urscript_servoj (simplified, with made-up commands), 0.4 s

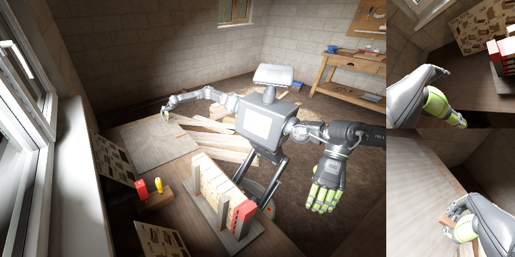R joints 117 113 -116 94 46 -74 69, 257 -723 89, 1 0 -100, 17 -99 0, 11, tips 15 33 124, 24 60 125, 6 59 125, -9 40 61, -21 40 55. L joints 7 110 23 117 96 -82 48, 385 381 362, 0 0 -100, -97 -26 0, 96, tips 15 12 123, 21 -106 124, 4 -106 125, -13 -107 122, -28 -104 102. Torso joints 408. Base. Camera 904 389 896, -52 -62 -59, -75 67 -3
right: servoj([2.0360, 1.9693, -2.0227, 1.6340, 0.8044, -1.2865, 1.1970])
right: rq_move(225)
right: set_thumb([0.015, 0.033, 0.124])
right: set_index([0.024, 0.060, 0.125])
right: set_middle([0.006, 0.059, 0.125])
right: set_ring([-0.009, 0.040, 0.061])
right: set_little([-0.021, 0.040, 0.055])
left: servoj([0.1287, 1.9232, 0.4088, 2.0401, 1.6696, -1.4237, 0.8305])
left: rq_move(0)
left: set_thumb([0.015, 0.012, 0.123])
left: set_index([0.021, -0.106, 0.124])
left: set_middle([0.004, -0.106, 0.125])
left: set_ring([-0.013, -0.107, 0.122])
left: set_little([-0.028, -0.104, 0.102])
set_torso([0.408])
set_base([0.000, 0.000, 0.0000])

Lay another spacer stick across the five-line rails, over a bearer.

right: servoj([2.0457, 1.9773, -1.9235, 1.8747, 0.8995, -1.3239, 0.9749])
right: rq_move(255)
right: set_thumb([0.016, 0.047, 0.119])
right: set_index([0.023, 0.054, 0.123])
right: set_middle([0.006, 0.053, 0.122])
right: set_ring([-0.010, 0.041, 0.057])
right: set_little([-0.021, 0.040, 0.053])
left: servoj([0.1283, 1.9246, 0.4101, 2.0382, 1.6715, -1.4239, 0.8293])
set_base([0.000, 0.000, 0.0001])
